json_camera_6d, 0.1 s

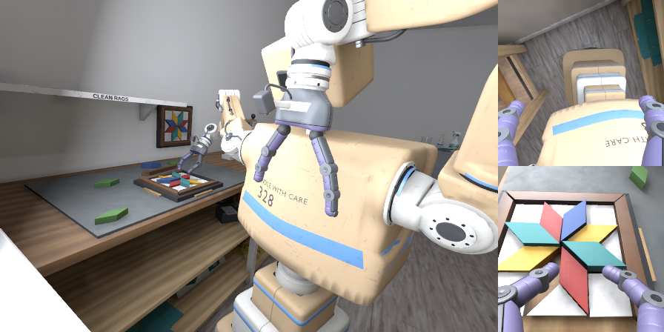R -293 15 1046, -47 78 -41, -83 -23 52, 49, tips 0 -33 146, 0 32 147. L 65 35 360, -11 96 24, -62 -26 74, 126, tips 0 75 146, 0 -74 147. Base. Camera 1145, 11 -96 -24
{"right": {"position": [-0.293, 0.015, 1.046], "rotation": [-0.312, -0.578, -0.754, -0.826, -0.227, 0.516], "gripper": 0.049, "thumb": [0.000, -0.033, 0.146], "index": [0.000, 0.032, 0.147]}, "left": {"position": [0.065, 0.035, 0.360], "rotation": [-0.773, 0.070, -0.630, -0.625, -0.255, 0.738], "gripper": 0.126, "thumb": [0.000, 0.075, 0.146], "index": [0.000, -0.074, 0.147]}, "base": [0.000, 0.000, 0.000]}

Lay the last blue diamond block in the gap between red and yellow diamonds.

{"right": {"position": [-0.326, 0.003, 1.068], "rotation": [-0.393, -0.609, -0.689, -0.732, -0.247, 0.635], "gripper": 0.049, "thumb": [0.000, -0.033, 0.146], "index": [0.000, 0.033, 0.147]}, "left": {"position": [0.064, 0.035, 0.360], "rotation": [-0.773, 0.070, -0.631, -0.625, -0.256, 0.738], "gripper": 0.126, "thumb": [0.000, 0.075, 0.146], "index": [0.000, -0.074, 0.147]}, "base": [0.000, 0.000, 0.000]}
